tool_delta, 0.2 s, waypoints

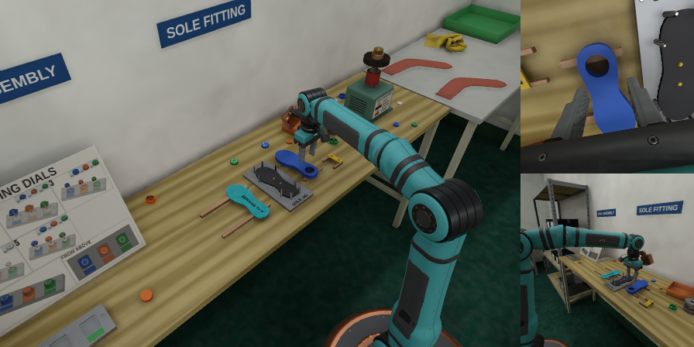R 164 874 1046, -1 100 0, -73 -1 -68, 46. Camera 976, -1 68 74, 100 1 0

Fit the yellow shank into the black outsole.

R514421502501501499500
